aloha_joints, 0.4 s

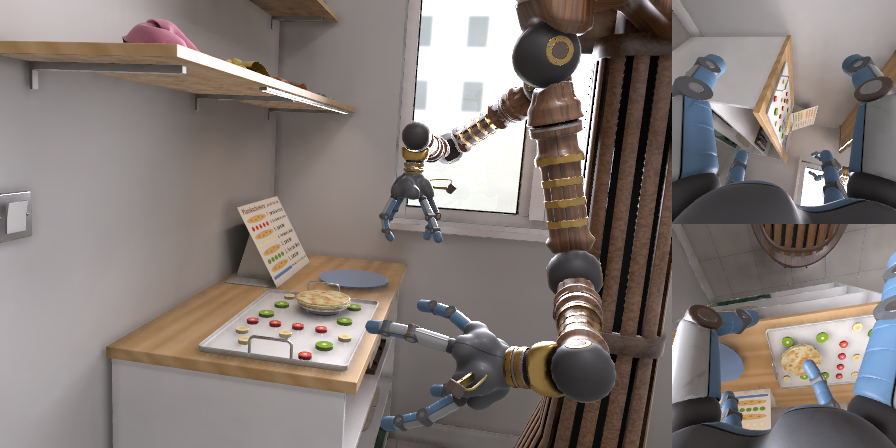R joints 47 65 -107 137 61 -97 47, 404 -91 247, 0 0 -100, 71 71 0, 100, tips 0 -60 179, 146 0 158, 0 59 179, -143 0 160. L joints 25 -14 64 96 88 -106 131, 238 560 143, 92 -31 -25, 39 62 68, 195, tips 0 110 179, 110 0 179, 0 -110 179, -110 0 179. Torso joints 518. Base. Camera 52 1435 512, 35 -92 -16, -93 -36 5
[0.443, -0.253, 1.116, 1.675, 1.528, -1.857, 2.283, 1.00, 0.000, 0.110, 0.179, 0.110, 0.000, 0.179, 0.000, -0.110, 0.179, -0.110, 0.000, 0.179, 0.812, 1.136, -1.866, 2.391, 1.061, -1.699, 0.827, 0.51, 0.000, -0.060, 0.179, 0.146, 0.000, 0.158, 0.000, 0.059, 0.179, -0.143, 0.000, 0.160, 0.518, 0.000, 0.000, 0.000]

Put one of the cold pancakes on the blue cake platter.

[0.444, -0.254, 1.123, 1.674, 1.534, -1.866, 2.280, 1.00, 0.000, 0.110, 0.179, 0.110, 0.000, 0.179, 0.000, -0.110, 0.179, -0.110, 0.000, 0.179, 0.813, 1.136, -1.869, 2.405, 1.058, -1.705, 0.839, 0.51, 0.000, -0.060, 0.179, 0.146, 0.000, 0.158, 0.000, 0.060, 0.179, -0.147, 0.000, 0.156, 0.518, 0.068, 0.003, 0.152]
